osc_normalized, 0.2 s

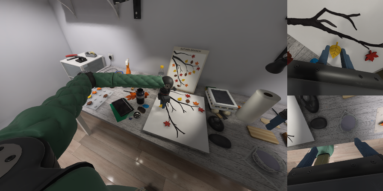R 524 -425 1040, 0 0 -100, 0 -100 0, 110. L 699 84 824, -1 0 -100, -85 -53 0, 33. Base. Head 21 41. Camera 141 26 1398, 70 27 -66, 35 -93 -1

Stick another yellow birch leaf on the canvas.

[0.000, 0.000, 0.000, 0.000, 0.000, 0.000, -1.00, 0.044, -0.049, -0.014, -0.007, 0.008, 0.062, 0.59, 0.000, 0.000, 0.000, 0.000, 0.000]
